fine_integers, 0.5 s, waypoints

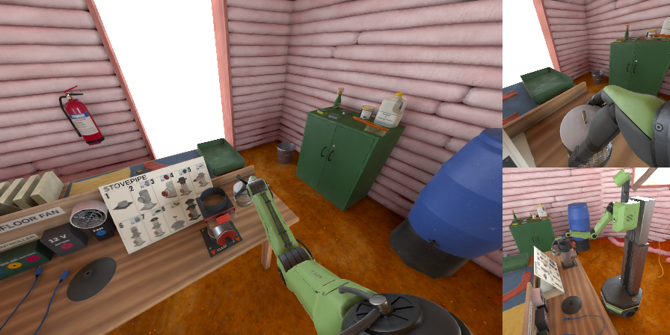R 714 -272 143, 51 36 -78, 58 -82 0, 95, tips 14 -8 124, 21 102 125, 4 101 125, -13 99 122. Base. Head -26 36. Camera 130 -38 732, 73 -35 -59, -43 -90 0
71357,-27192,14257,-26577,-8438,-9265,9457,1449,-782,12422,2073,10214,12519,394,10135,12546,-1251,9857,12173,0,0,0,-4479,6298

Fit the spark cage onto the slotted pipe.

68317,-21607,32455,-26326,-11321,-8880,7956,1648,4417,12321,1910,7361,12826,494,7935,12446,-1130,9129,12266,1,0,2,-4485,6298
